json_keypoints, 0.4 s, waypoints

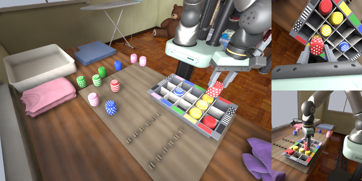R 393 342 148, 0 -1 -100, 70 -71 1, 41. Camera 862 387 450, -49 -53 -69, -73 69 -1
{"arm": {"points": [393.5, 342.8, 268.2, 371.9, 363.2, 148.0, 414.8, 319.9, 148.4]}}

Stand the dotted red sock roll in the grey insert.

{"arm": {"points": [387.4, 390.4, 248.3, 369.7, 407.7, 128.2, 405.6, 371.5, 128.5]}}
